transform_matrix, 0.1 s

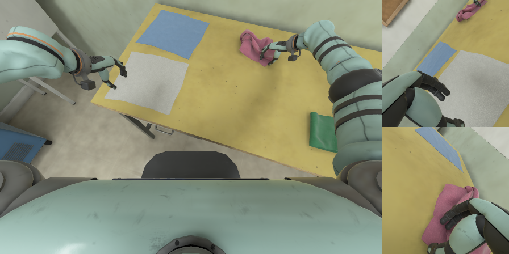R 656 -383 817, 2 2 -100, 78 63 3, 36, tips 13 15 105, 18 64 106, 3 63 105. L 426 253 952, 0 0 -100, -91 42 0, 44, tips 13 -11 104, 18 -67 105, 4 -67 105. Base. Head 0 63. Camera 126 0 1324, 32 0 -95, 0 -100 0
right matrix: -0.631 0.776 0.020 0.656 0.776 0.631 0.019 -0.383 0.002 0.027 -1.000 0.817; gripper: 0.036; thumb: 0.013 0.015 0.105; index: 0.018 0.064 0.106; middle: 0.003 0.063 0.105
left matrix: -0.424 -0.906 0.001 0.426 -0.906 0.424 0.003 0.253 -0.003 0.001 -1.000 0.952; gripper: 0.044; thumb: 0.013 -0.011 0.104; index: 0.018 -0.067 0.105; middle: 0.004 -0.067 0.105
base: 0.000 0.000 0.000
head: -0.001 1.100

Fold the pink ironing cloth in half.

right matrix: -0.630 0.776 0.020 0.656 0.776 0.630 0.018 -0.383 0.002 0.027 -1.000 0.816; index: 0.018 0.063 0.106
left matrix: -0.424 -0.906 0.000 0.426 -0.906 0.424 0.003 0.253 -0.003 0.001 -1.000 0.952
head: -0.002 1.099
